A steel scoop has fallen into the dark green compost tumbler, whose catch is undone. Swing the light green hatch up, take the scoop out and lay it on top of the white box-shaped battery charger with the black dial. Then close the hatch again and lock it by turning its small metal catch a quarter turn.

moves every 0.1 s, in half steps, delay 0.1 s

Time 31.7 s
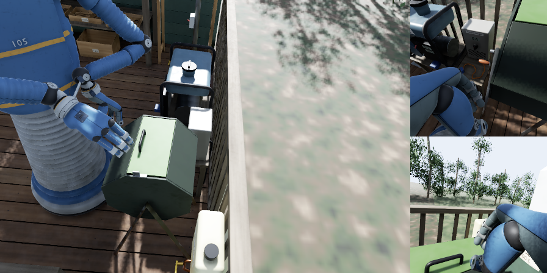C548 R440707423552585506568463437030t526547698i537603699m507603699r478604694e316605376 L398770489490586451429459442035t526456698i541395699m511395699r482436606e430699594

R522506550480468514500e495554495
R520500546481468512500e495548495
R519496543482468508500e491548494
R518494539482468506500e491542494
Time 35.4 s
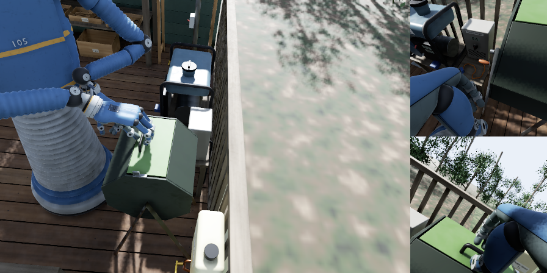C548 R453720443537593498593463496030t526547698i537603699m507603699r478604694e317636378 L398770489490586451429459442035t526456698i541395699m511395699r482436606e430699595

hold
hold
R498500502
R500502500
R500506500
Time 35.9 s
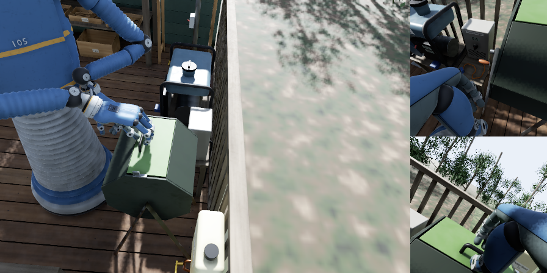C548 R453720443537593499593463496030t526547698i537603699m507603699r478604694e316636378 L398770489490586451429459442035t526456698i541395699m511395699r482436606e430699595

R502508500
R500508500
R502508500
R500508500
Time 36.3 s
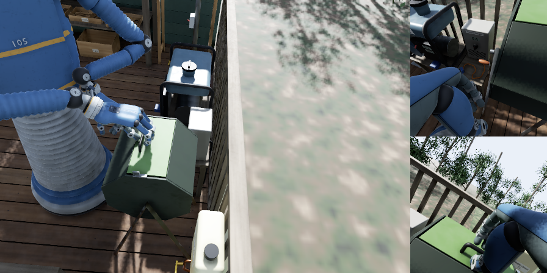C548 R454721443537593499593463496030t526547698i537603699m507603699r478604694e317637378 L398770489490586451429459442035t526456698i541395699m511395699r482436606e430699595

R500510500
R496498501
Rt500498501
hold
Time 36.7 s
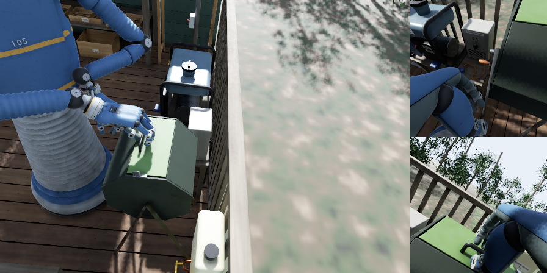C548 R454721443537593499593463496028t526548697i537603699m507603699r478604694e317637379 L398770489490586451429459442035t526456698i541395699m511395699r482436606e430699595

R496498499
hold
Rt500498501
Rt500504500i500496500m500495500r500495500
Rt500505500
R496502501t500506500i500496500m500495500r500495500
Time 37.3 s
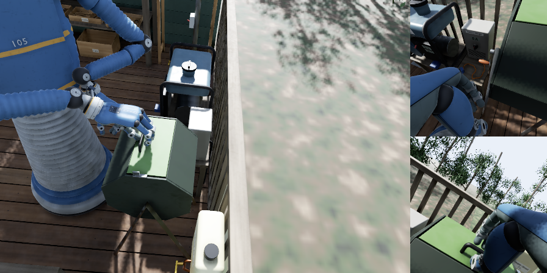C548 R454721443537593499593463496028t527548698i537602699m507602700r478603694e317637378 L398770489490586451429459442035t526456698i541395699m511395699r482436606e430699595

R498500502t500505500i500496500m500495500r500495500
Rt500505500i500496500m500495500r500495500
Rt500505500i500496500m500495500r500495500
Rt500505500i500496500m500495500r500495500
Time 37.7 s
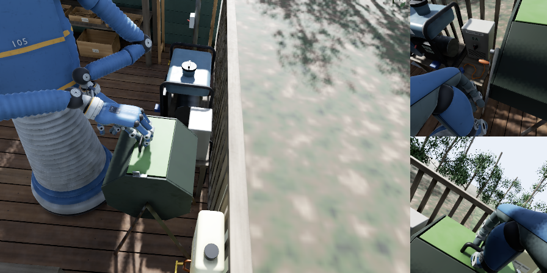C548 R454721443537593499593463496015t527555698i537596700m507595700r478596694e317637378 L398770489490586451429459442035t526456698i541395699m511395699r482436606e430699595

Rt500505500i500496500m500495500r500495500
Rt500505500i500496500m500495500r500495500
Rt499500500i500495500m500495500r500498500
Ri500495500m500500499r500500499
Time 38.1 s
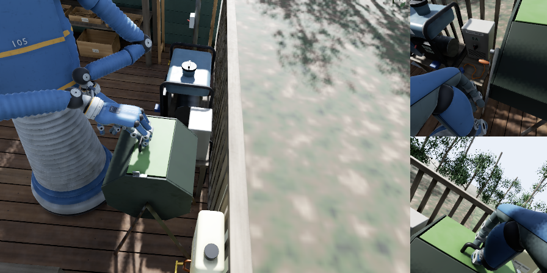C548 R454721443537593499593463496006t527559699i537592700m507590700r478591694e317637378 L398770489490586451429459442035t526456698i541395699m511395699r482436606e430699595

Ri500495500m500501499
Rt500506498i500499499m500498499r500499499
Rt501514496i500496498m500494499
Rt502521494i500492497m500492498
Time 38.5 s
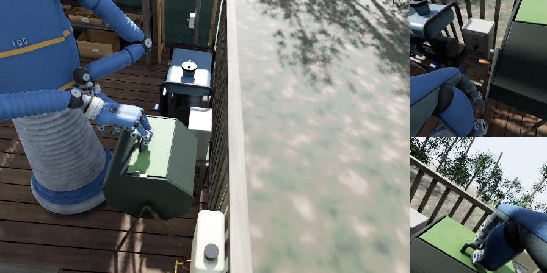C548 R454721443537593499593463496005t526558698i537588700m507590699r478591693e317637379 L398770489490586451429459442035t526456698i541395699m511395699r482436606e430699595

Rt502522493i500489496m500493497r500497499
hold
R498498500m501493497
hold
R498500500
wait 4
R481494502
R465488502
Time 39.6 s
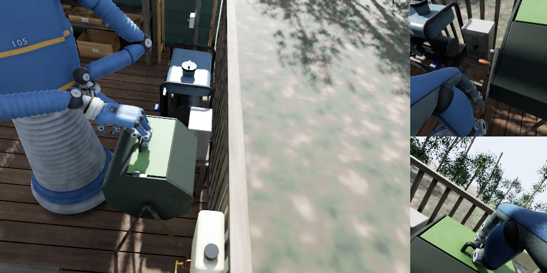C548 R454722443537593499593463496000t527561698i537587699m507587700r478591693e317637379 L398770489490586451429459442035t526456698i541395699m511395699r482436606e430699595

R442484503
R419478504t502519494i499489496m500492496e450494468
R394476505500500498500e429500459
R374482506501500496500e412510455
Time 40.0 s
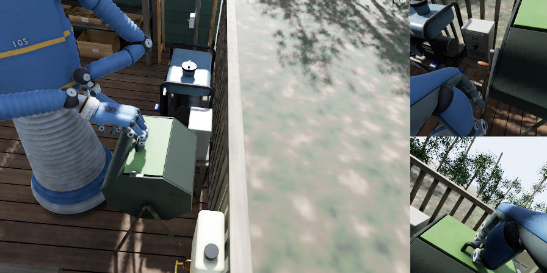C548 R449721443538593498593462497001t527562698i537588699m507588700r478591694e313637376 L398770489490586451429459442035t526456698i541395699m511395699r482436606e430699595

R359502507501500496500e397528456
R355518506501500494500e389548465
R355532506499502494500e384558470
R361540506501502494500e386558478
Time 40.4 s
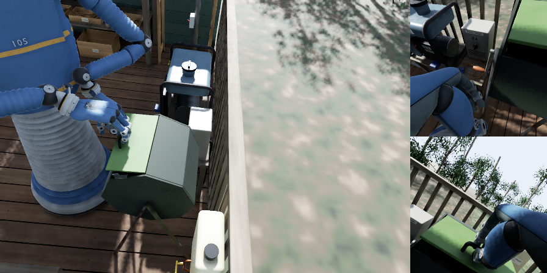C548 R430719444541591498591459497000t527563698i537589700m507588700r478592694e298641369 L398770489490586450429459443035t526456698i541395699m511395699r482436606e430699595

R388528505501502504500e426520481
R423506503502500517500t502518494m501491495
R469476501503500531500
R500456498502500544500
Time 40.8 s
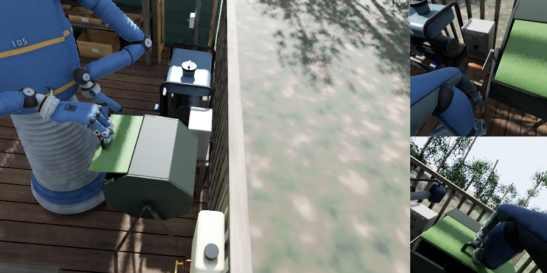C548 R413724445543590498590457497000t527563698i537589700m507588700r478592694e285647366 L398770489490586451429459442035t526456698i541395699m511395699r482436606e430699595

R519440498503502550500e603330505
R529434498501502551500
R537434498501502551500
R544434496501502549500
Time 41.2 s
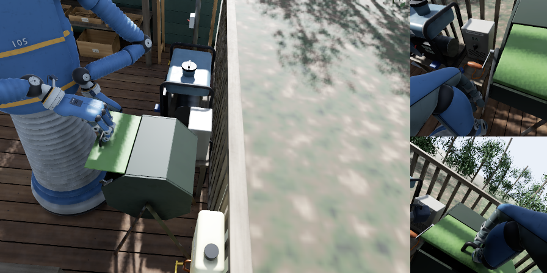C548 R413718445521598500598479497000t527562698i537589699m507588700r478592694e298626366 L398770489490586451429459442035t526456698i541395699m511395699r482436606e430699594

R550436495502502548500
R557438494502502546500e599384570
R562444496500502545500
R564450496501502543500
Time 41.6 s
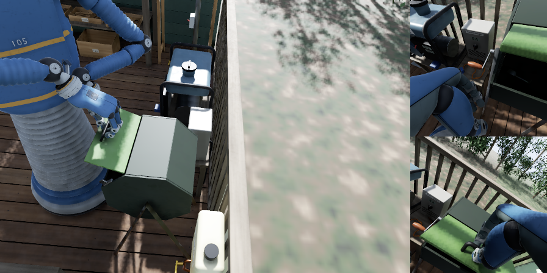C548 R418710444494600501600506497000t527562698i537588699m507587699r478591693e314602375 L398770489490586451429459442035t526456698i541395699m511395699r482436606e430699594

R560460497500502537500
R549470499502502529500
R533480499500502518500
hold
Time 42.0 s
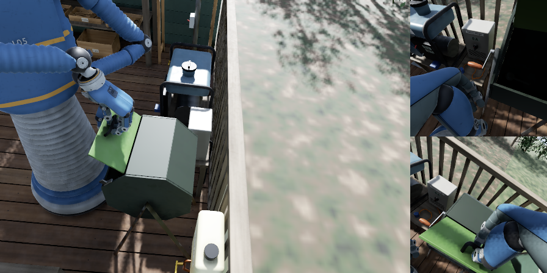C548 R426703444471596502595530497000t527562698i537586699m507586699r478590693e327596386 L398770489490586451429459442035t526456698i541395699m511395699r482436606e430699594

hold
hold
hold
hold
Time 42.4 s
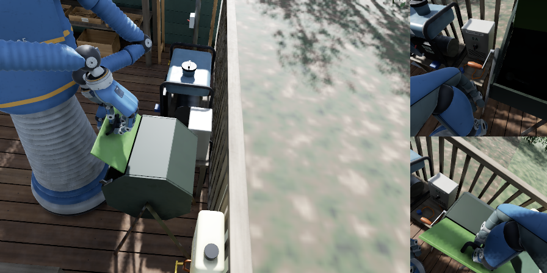C548 R428702444466594502594534497000t527562698i537586699m507586699r478590693e331596388 L398770489490586451429459442035t526456698i541395699m511395699r482436606e430699594

L476490480500500508500t500508500i500492500m500492500
L453478461498502518500t500513500i500487500m500487500
L430462431495504532500e490522453
L419452412491506539500e490522446
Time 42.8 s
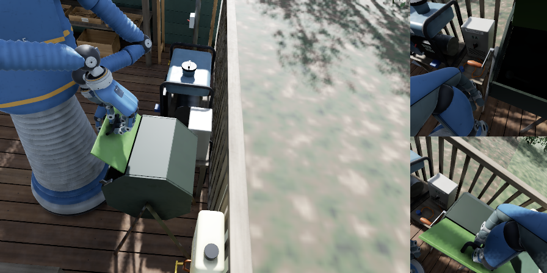C548 R428702444467594502594533496000t527562698i537586699m507586699r478590693e330596388 L396769487487586450431456443047t526462698i541388700m511388699r482435606e430699593

L426444399484512542500e498514454
L440440394476516542500e509500469
L462438397469518536500e522486495
L479436401460518532500e527476518
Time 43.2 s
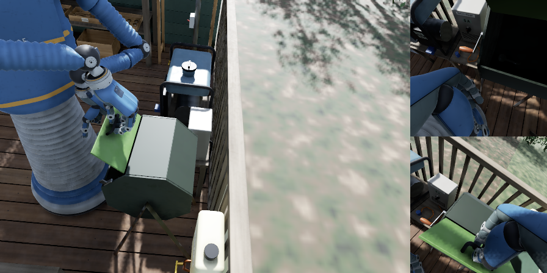C548 R428702444467594502594533496000t527562698i537586699m507586699r478590693e330596388 L384761473468578446439440448060t526468698i541382700m511382699r482435606e429702585

L493438412453516524500e526468541
L504442421449514519500e522468558
L513444431446510510500e513470569
Rt501518494 L520448439446506504500e504474573
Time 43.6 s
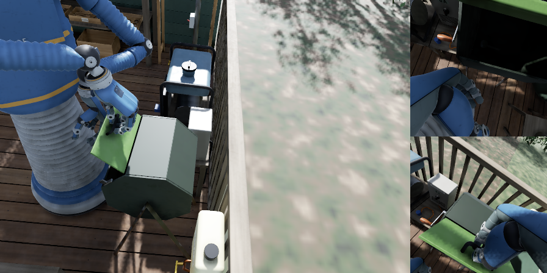C548 R428702444467594502594533496000t527562698i537586699m507586699r478590693e330596388 L380751457452560436446422468060t526468698i541382700m511382699r482436606e433699588

L528450447445498498500e492482574
L531454456446494492500e477492573
L535454461450486487500
L538458468453480481500e460514550
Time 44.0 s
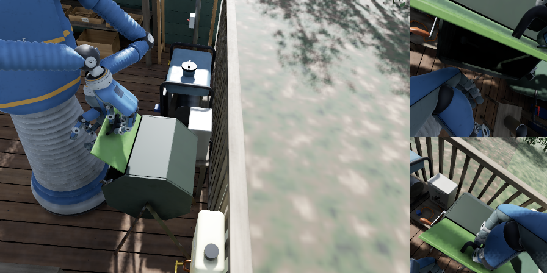C548 R428702444467594502594533496000t527562698i537586699m507586699r478590693e330596388 L384742447450539423446416492060t526468698i541382700m511382699r482435606e432696598

L542460470460472477500e456522533
L545464475465468474500e440536519
L548470476476462472500e421554503
L551478481484458470500e407568487
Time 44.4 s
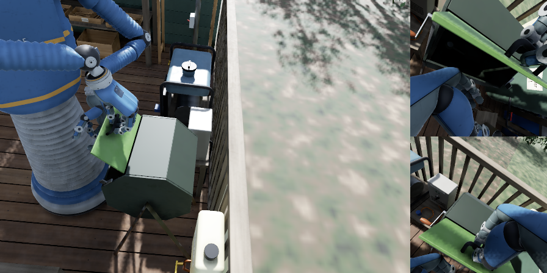C548 R428702444467594502594533496000t527562698i537586699m507586699r478590693e330596388 L391735441463525411437422504060t526468698i541382700m511382699r482435606e427698604

L555486482492454472500e403574468
L557494484500452473500e405574450
L559502485508452475500e411570433
L558508487513452478500e416564419
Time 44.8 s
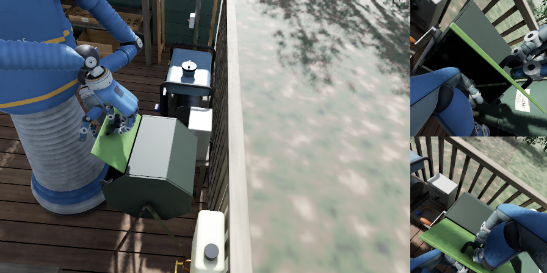C548 R428702444467594502594533496000t527563698i537586699m507586699r478590693e330596388 L401732438487524404426433494060t526468698i541382700m511382699r482435606e414708602

L554512490517456481500e425556413
L545512492518458484500e432548413
L538512496520462486500e442540413
L533512497519464488500e448534414
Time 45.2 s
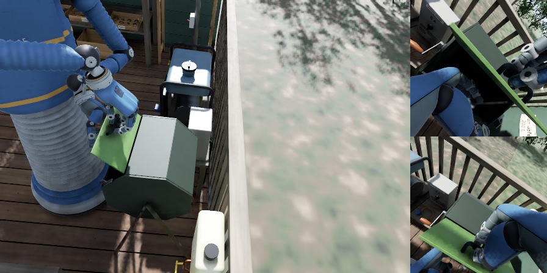C548 R428702444467594502594533496000t527563698i537586699m507586699r478590693e330596388 L412734436512531406423442472060t526468698i541382700m511382699r482435606e402716590

L531512497519468488500e453528416
L533514497521468488500
L535518498521470488500
L539522499523470491500
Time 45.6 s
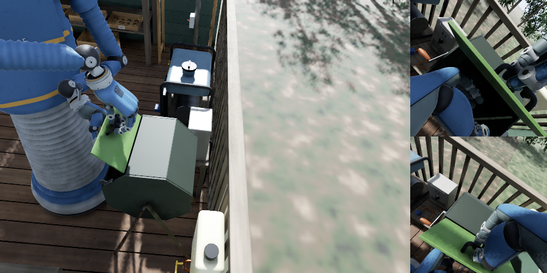C548 R428702444467594502594533496000t527563698i537586699m507586699r478590693e330596388 L418737436530539413427451453060t526468698i541382700m511382699r482435606e395721578

L543526499523472491500
L547530500525474489500
L551532501527476488500
L551538501529480488500e493498433
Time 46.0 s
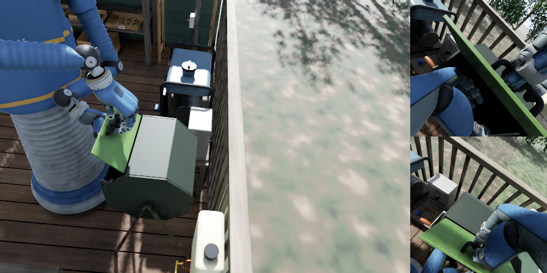C548 R428702444467594502594533496000t527563698i537586699m507586699r478590693e330596388 L426741437544547424432461437060t526468698i541382700m511382699r482435606e392723566

L549540501531484489500
L547546502533488489500
L545548502533494489500
L540552503535498491500
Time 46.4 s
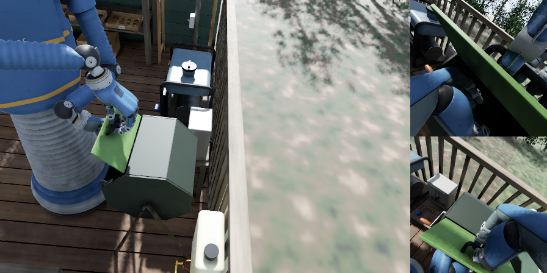C548 R428702444467594502594533496000t527563698i537586699m507586699r478590693e330596388 L435748437554555437437477426060t526468698i541382700m511382699r482435606e392722557

L536550504536504496500
L529550507537506500500e516492473
Rt500517494m500492496 L527548508536508502500e515492477
L523548509536508506500
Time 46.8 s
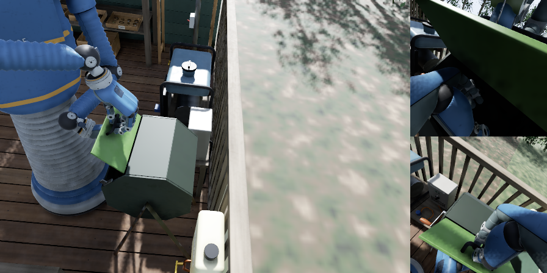C548 R428702444467594502594533496000t527563698i537586699m507586699r478590693e330596388 L441756438557564448436494423060t526468698i541382700m511382699r482435606e395720552

L524548512533508509500
L528548512532510511500
L531550515532510513500
L533550516531512515500
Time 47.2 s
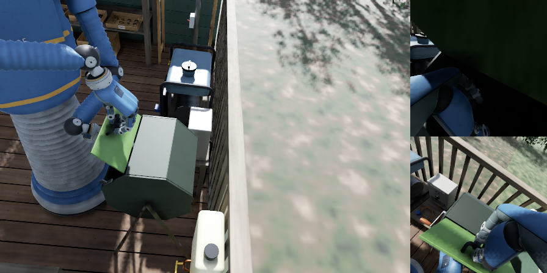C548 R428702444467594502594533496000t527563698i537586699m507586699r478590693e330596388 L445765440552574458433505426060t526468698i541382700m511382699r482435606e398719549

L533546516531514515500e528490496
L535544516531514515500
L535542518529514515500
L533540516528514514500
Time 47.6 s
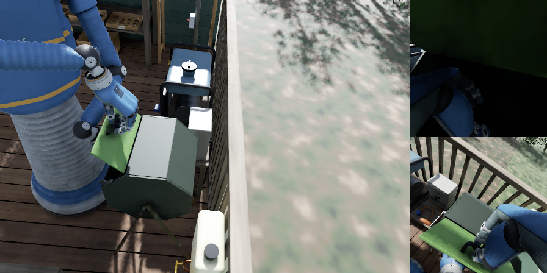C548 R428702444467594502594533496000t527563698i537586699m507586699r478590693e330596388 L450773443543584469427512432060t526468698i541382700m511382699r482435606e402718549

L533538516528512514500
L534536514526512514500
L535536516526510514500
L536536514524510512500
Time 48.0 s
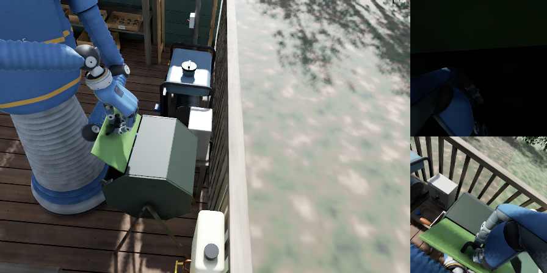C548 R428702444467594502594533496000t527563698i537586699m507586699r478590693e330596388 L455780446535591479422516439060t526468698i541382700m511382699r482435606e407715548

L534538514524510512500e518488484
L529540515524510514500e514488483
L528540514524510514500
L525540516522508513500
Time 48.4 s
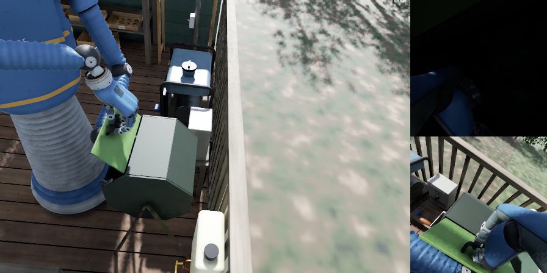C548 R428702444467594502594533496000t527563698i537586699m507586699r478590693e330596388 L460787449527596490418518446060t526468698i541382700m511382699r482435606e410713545

L523540515522508511500
L521542515522506511500
L519542517524506512500
L516544518524506514500
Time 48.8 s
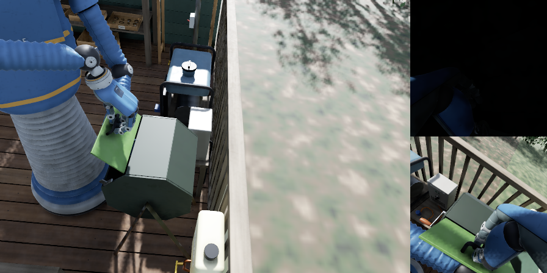C548 R428702444467594502594533496000t527563698i537586699m507586699r478590693e330595388 L464793452520598501414518452060t526468698i541382700m511382699r482435606e412711542

L514544518522506513500
L513540515520504511500
L508528510515504507500
L503514505507502504500
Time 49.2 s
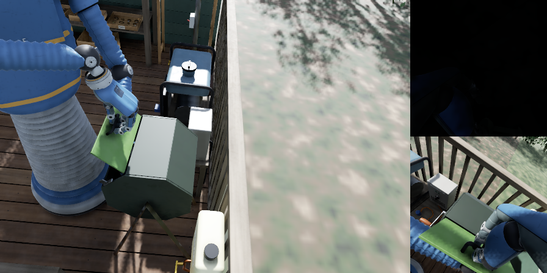C548 R428702444467594502594533496000t527563698i537586699m507586699r478590693e330595388 L466801455513598513412518457060t526468698i541382700m511382699r482435606e414709536

hold
hold
hold
hold
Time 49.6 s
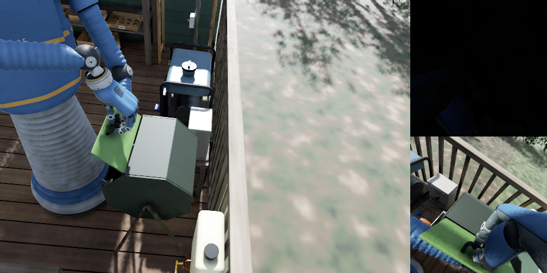C548 R428702444467594502594533496000t527563698i537586699m507586699r478590693e330595388 L466803456512598517411518458060t526468698i541382700m511382699r482435606e414708534

hold
hold
L498498502
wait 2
L500516510504496501500
L500534518505490503500
L501550523507486506500e494488462
